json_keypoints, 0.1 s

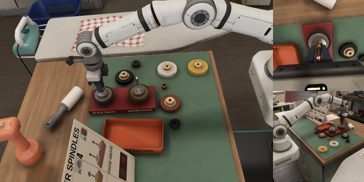R 790 45 118, 1 -1 -100, 0 -100 1, 21. Base. Camera 542 739 903, 10 -64 -76, -99 -3 -10
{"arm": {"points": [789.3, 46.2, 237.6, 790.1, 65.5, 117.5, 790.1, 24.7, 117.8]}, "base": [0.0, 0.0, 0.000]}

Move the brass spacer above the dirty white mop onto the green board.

{"arm": {"points": [789.7, 46.3, 251.3, 790.4, 55.1, 131.2, 790.4, 35.1, 131.4]}}
